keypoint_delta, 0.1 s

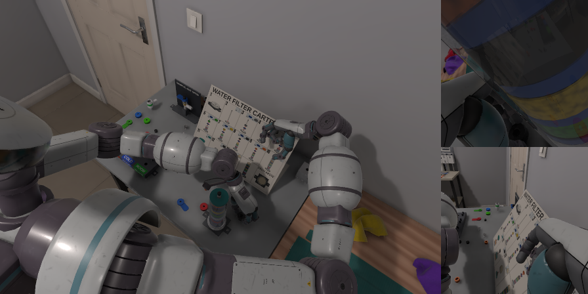R 217 819 601, -42 88 -21, -45 0 89, 39, tips 22 17 145, 22 98 146, 9 54 93. L 132 1032 429, 3 100 -3, -73 4 68, 25, tips 22 -32 153, 34 -79 154, 9 -77 155. Base. Camera 1063, 4 81 59, 100 -4 0

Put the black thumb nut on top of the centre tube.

R500500500502500495498500503t500500500i500500500m500500500 L497467502511499490491501512t500494499i500503499m500503499 B500500500
